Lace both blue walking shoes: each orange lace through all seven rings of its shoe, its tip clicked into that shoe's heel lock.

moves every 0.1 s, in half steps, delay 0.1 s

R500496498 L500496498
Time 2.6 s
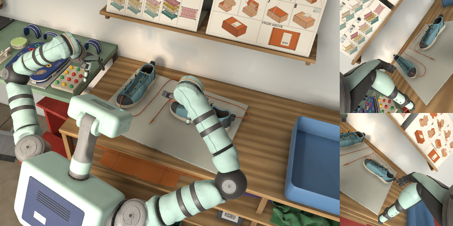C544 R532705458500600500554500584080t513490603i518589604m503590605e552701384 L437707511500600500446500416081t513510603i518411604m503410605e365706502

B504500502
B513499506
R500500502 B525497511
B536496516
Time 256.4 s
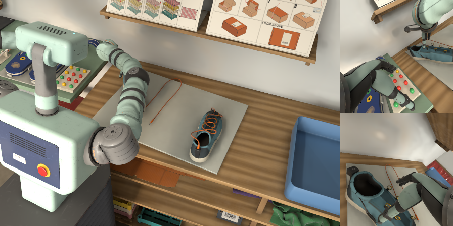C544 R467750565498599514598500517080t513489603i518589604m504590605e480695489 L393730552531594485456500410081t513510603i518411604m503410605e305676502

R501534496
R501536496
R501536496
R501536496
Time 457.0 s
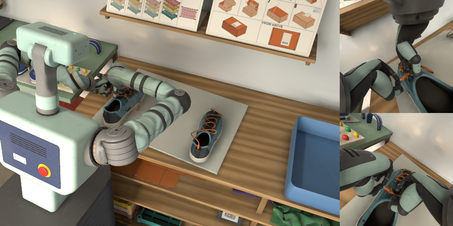C544 R454756535472595491540520590005t515527590i515553592m505536562e518707474 L446757539540591504458523412000t515467591i516456592m505463553e349704538

R513486493 L494498499
R513486493 L496496499
R509490494
R503494497
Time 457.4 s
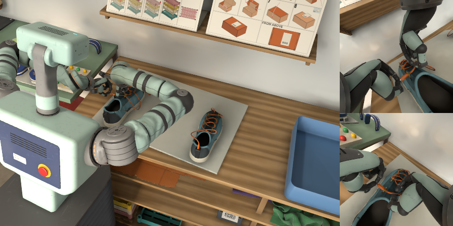C544 R457753534472595491540520590005t515527590i515553592m505536562e520705472 L445757540540591504458522412000t515467591i516456592m505463553e348704538

L500498498
hold
hold
hold
R486496503497502497500
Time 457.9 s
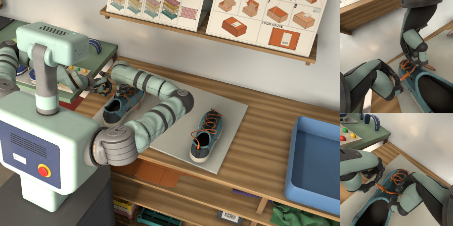C544 R457753534472595491540520590005t515527590i515553592m505536562e520705472 L445757540540592504458522412000t515467591i516456592m505463553e348704538

R472498510497506495500
R466500514499506494500
R470502511499504494500
R479506505499502496500
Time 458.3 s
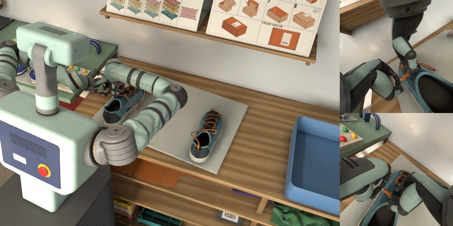C544 R452754537475596490543521588005t515527590i515553592m505536562e515703476 L444757540540592504458522412000t515467591i516456592m505463553e348704538

R489508498500502498500
R493510497
R493510497
hold
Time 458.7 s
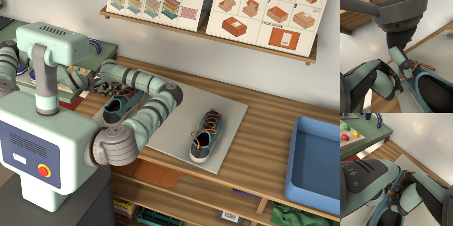C544 R449756537476597489545521587005t515527590i515553592m505536562e511704479 L445757540540592504458522412000t515467591i516456592m505463553e348704538

R500500498
Rt500502500i500497499
Rt500504500i501494499
hold
